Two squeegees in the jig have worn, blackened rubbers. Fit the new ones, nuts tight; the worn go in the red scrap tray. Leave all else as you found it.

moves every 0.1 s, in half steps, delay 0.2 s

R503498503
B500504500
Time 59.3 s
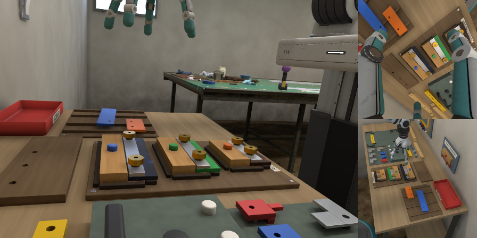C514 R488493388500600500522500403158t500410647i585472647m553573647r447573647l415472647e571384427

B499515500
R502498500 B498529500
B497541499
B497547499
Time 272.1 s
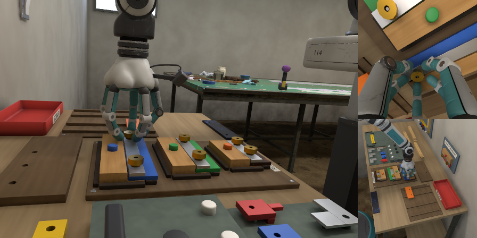C514 R480546381500600500415500448038t500473646i525492647m516522647r484521647l475492647e549410399

R500498502500394500500
R503498503500394500500
R503498503500392500500
R500498502500392500500
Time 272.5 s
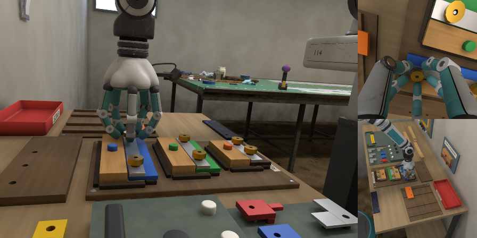C514 R480546381500600500468500405038t500473646i525492647m516522647r484521647l475492647e549410399

R500498502500394500500
R502498501500394500500
R502498501500394500500
R502496501500394500500
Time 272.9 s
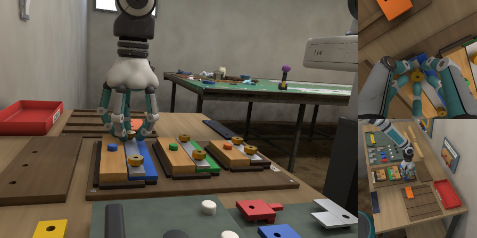C514 R480546381500600500554500416038t500473646i525492647m516522647r484521647l475492647e549410399

R502498501500394500500t500502500i497501500m498498500r502498500l503501500
R500498502500394500500t500505500i494502500m496495500r504495500l506502500
R500498502500406500500t500508501m494492500r506493500l509503500
R500498502498446500500t500509501i494502500m497495500r503496500l505502500
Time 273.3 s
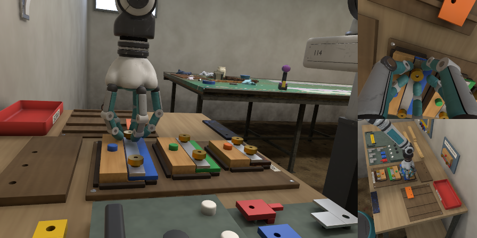C514 R480546381500600501598500479034t500475646i523493647m515520647r485520647l477492647e549410399

R503498503498482500500t500505500i494502500m497495500r503496500l506502500
Rt500502499i498501499m498498499r501498499l502501499
Rt500506496i492503495m494491495r505493496l509503495
Rt500511493i486505491m491486490r509488491l515505490
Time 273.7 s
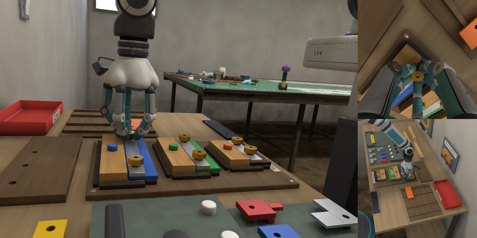C514 R480546381500600500600500504022t500481648i518494648m511516648r489515647l482494648e549410399

R502498501500502500500t500513493i483505490m489484489r510486490l518506489
hold
R500496502500502500500m490485490r509488492
R500496502500516500500t500512493m491485490r508488492l516507490
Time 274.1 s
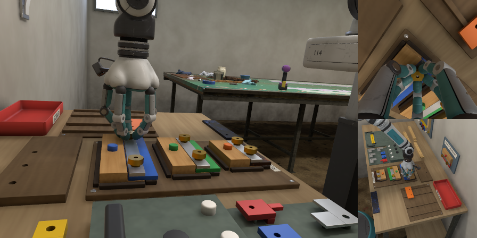C514 R480546381500600500600500503019t500482646i517494646m510515646r491513645l484494646e549410399

R500496502500556500500
R502496501500590500500
R503496503500604500500
R503496503500606500500
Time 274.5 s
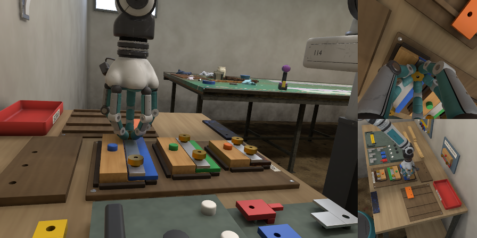C514 R480546381500600500597500476019t500482646i517494646m510515646r491514645l484495646e549410399

R503496503500608500500
R502496501500608500500
R502498501500606500500
R502498501500606500500
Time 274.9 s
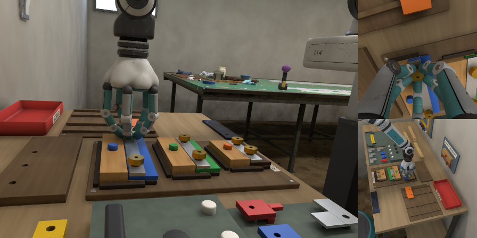C514 R480546381500600500542500409019t500482646i517494646m510514646r491514645l484495646e549410399

R502496501500608500500
R502496501500608500500i485506490m491484489r507487492l516505490
R502498501500606500500
R502498501500606500500
